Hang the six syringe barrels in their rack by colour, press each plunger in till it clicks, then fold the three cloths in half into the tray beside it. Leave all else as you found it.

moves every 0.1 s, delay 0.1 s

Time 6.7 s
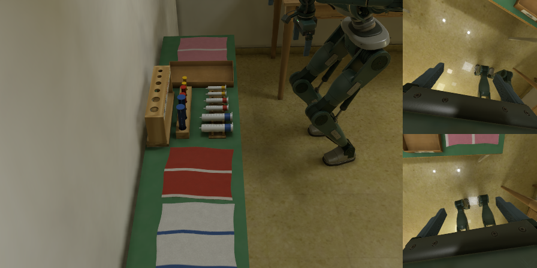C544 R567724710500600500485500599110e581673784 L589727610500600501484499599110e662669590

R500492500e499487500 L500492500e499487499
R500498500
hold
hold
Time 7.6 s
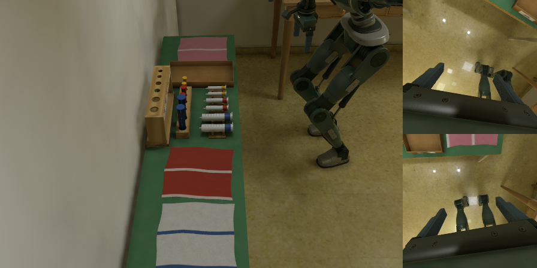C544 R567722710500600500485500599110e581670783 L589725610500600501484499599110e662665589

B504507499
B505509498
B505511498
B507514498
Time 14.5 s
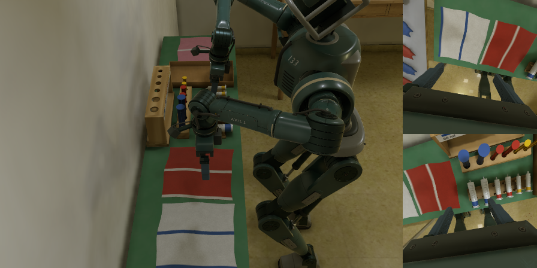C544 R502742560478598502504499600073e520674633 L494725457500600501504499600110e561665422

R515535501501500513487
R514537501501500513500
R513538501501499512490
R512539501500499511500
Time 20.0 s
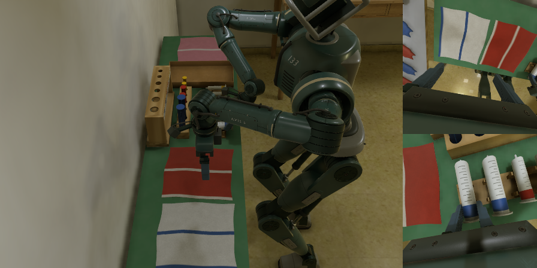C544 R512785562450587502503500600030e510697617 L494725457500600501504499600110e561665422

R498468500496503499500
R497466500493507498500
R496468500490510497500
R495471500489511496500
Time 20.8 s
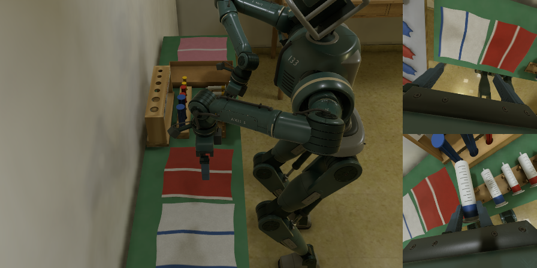C544 R509762561457590491529523593030e517685634 L494725457500600501504499600110e561665422

R492481500487512495500
R492481499487512496500
R491482499488513496500
R491483500488513496500
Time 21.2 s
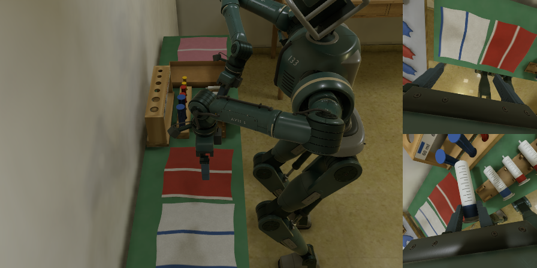C544 R505753561461590481546537581030e522685643 L494725457500600501504499600110e561665422

R491483500487512496500
R491483499487512496500
R491483499487512495500e511500512
R491484500487513495500e511499511
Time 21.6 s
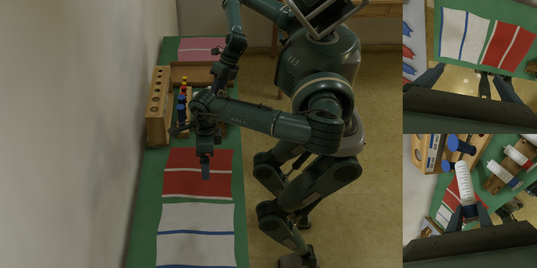C544 R501745561463588470565547560030e528685651 L494725457500600501504499600110e561665422

R490484500487513496500
R490484500487512496500
R490485499487512496500
R489485499487512495500
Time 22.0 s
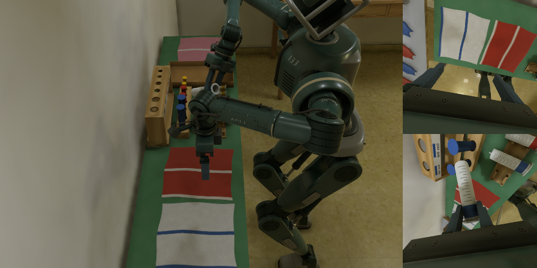C544 R497739561463585462576551540030e531686655 L494725457500600501504499600110e561665422

R488485499488512495500
R487485500488513496500
R487487499487513496500
R487487499487512496500
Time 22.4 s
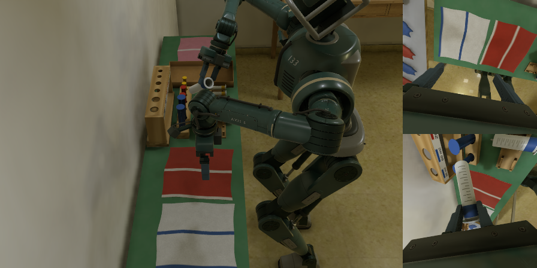C544 R492732560460579453585550513030e534688659 L494725457500600501504499600110e561665422

R486487500487512496500
R485487499487512495500
R483489499487513495500
R482489499488513496500
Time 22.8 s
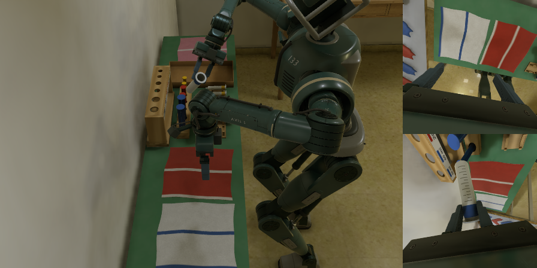C544 R486728560458573447589545491030e535690660 L494725457500600501504499600110e561665422

R482490500488513496500
R481490499487512496500e500501500
R480492499487512496500
R479493499487512496500
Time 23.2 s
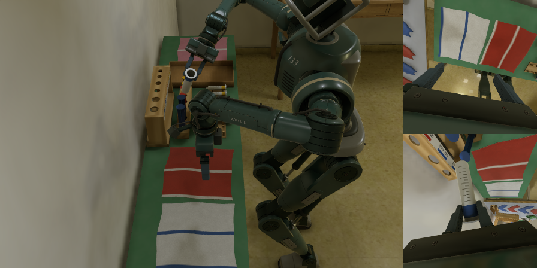C544 R478724559452566442588535467030e535691660 L494725457500600501504499600110e561665422

R478494499487513496500
R477495499487513495500
R476496499488512495500
R474497499488512496500
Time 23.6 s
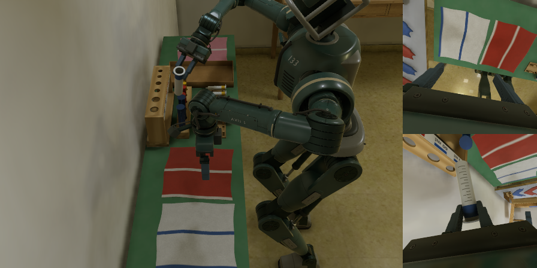C544 R469721559446559440582520446030e533693659 L494725457500600501504499600110e561665422

R471498498487512496500
R469499498488512496500
R465499498490510497500e487504487
R463499498493507498500
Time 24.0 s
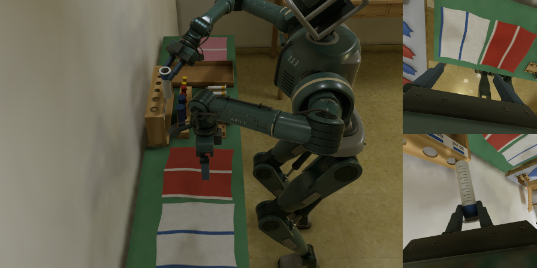C544 R454721558438552441571503429030e528697654 L494725457500600501504499600110e561665422

R466506499496504499500
R474513499499501500505
R485515500
R494513500
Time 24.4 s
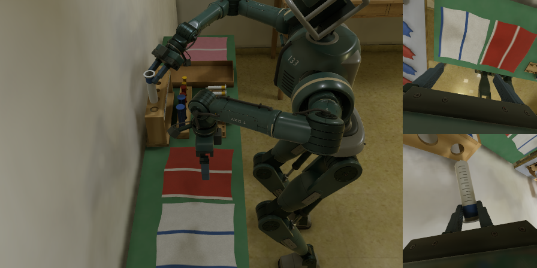C544 R443725557437550441569500427030e524700649 L494725457500600501504499600110e561665422

R499508500
hold
hold
hold
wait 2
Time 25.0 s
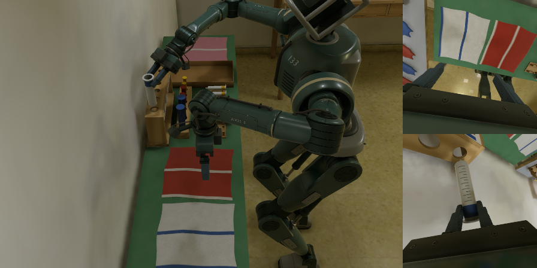C544 R443727557437550441569500427030e524701649 L494725457500600501504499600110e561665422

R500501500
R500503501
R501504501499500500500
R501505501
R501505501
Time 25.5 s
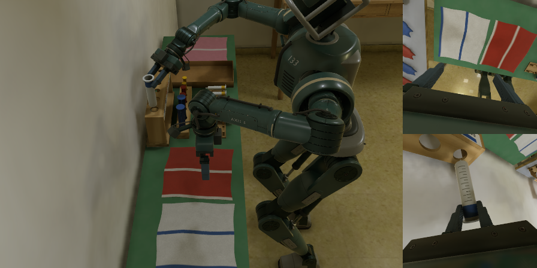C544 R443728557437550440569500427030e524702649 L494725457500600501504499600110e561665422

R501505501499500501500
R501504500
R501505500
R501505500
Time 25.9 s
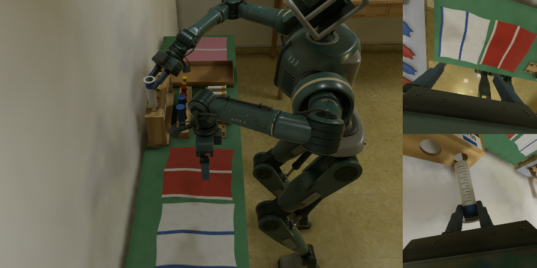C544 R443730557437549440569500427030e524703650 L494725457500600501504499600110e561665422

R500505501
R500505500
R500505500
R500506500
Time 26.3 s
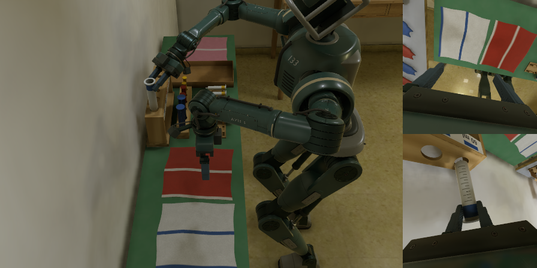C544 R443732557437549440569500427030e525705650 L494725457500600501504499600110e561665422

R500506500
R500506500
R500505500
R500505500
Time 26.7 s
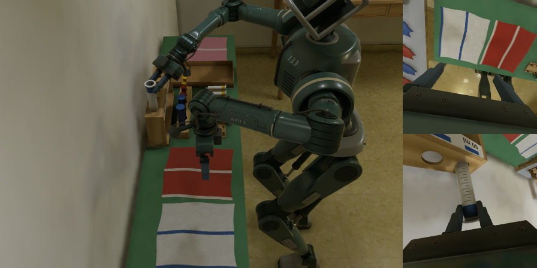C544 R444735557437549440569500427030e525706650 L494725457500600501504499600110e561665422

R500505500e500500500
R500506500
R500505500
R500506500
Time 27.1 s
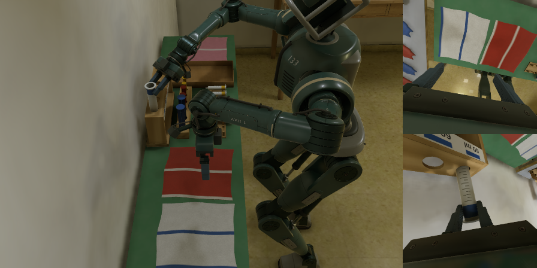C544 R444737557437549440569500427030e525707650 L494725457500600501504499600110e561665422

R500506500
R500506500
R500506500
R500505500
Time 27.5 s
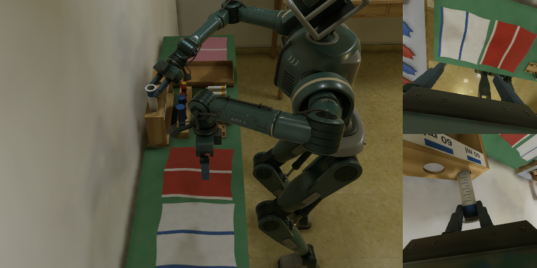C544 R444740557437549440569500427030e525708649 L494725457500600501504499600110e561665422

R500505500
R500505500
R500506500
R500506500
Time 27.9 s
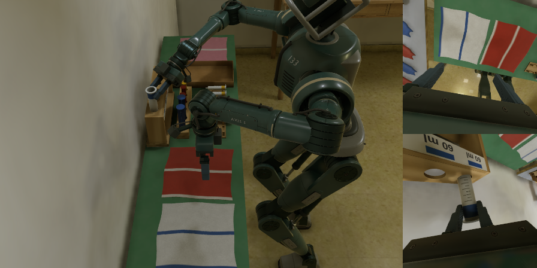C544 R444742557437549440569500427030e525709649 L494725457500600501504499600110e561665422

R500506500
R500505500
R500505501
R500505501
